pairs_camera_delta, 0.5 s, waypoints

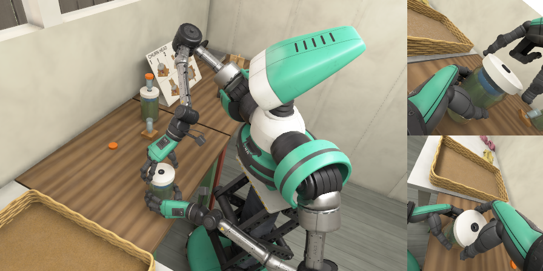R -143 126 947, -9 76 64, -78 34 -52, 96, tips 15 -11 123, 24 104 125, 6 105 125, -10 40 66, -22 39 59. L -150 197 998, -44 -41 80, 90 -20 39, 85, tips 16 1 125, 21 -99 125, 4 -100 126, -13 -98 122, -28 -96 106. Base. Camera 880, 11 -77 -63

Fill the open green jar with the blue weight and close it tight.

R: position x=-1 y=+0 z=-2 rotation rx=+3.5 ry=-35.3 rz=-29.2 thumb thumb_x=+0 thumb_y=+0 thumb_z=+0 index index_x=+0 index_y=+0 index_z=+0 middle middle_x=+0 middle_y=+0 middle_z=+0 ring ring_x=+0 ring_y=+0 ring_z=-1 little little_x=+0 little_y=+0 little_z=+0 | L: position x=+0 y=+0 z=+0 rotation rx=+0.2 ry=+0.0 rz=+0.0 grip=-15 thumb thumb_x=+1 thumb_y=-44 thumb_z=-5 index index_x=+0 index_y=+21 index_z=+2 middle middle_x=+0 middle_y=+14 middle_z=+0 ring ring_x=+0 ring_y=+8 ring_z=+1 | base forward=+0 left=+0 turn_left=+0.0
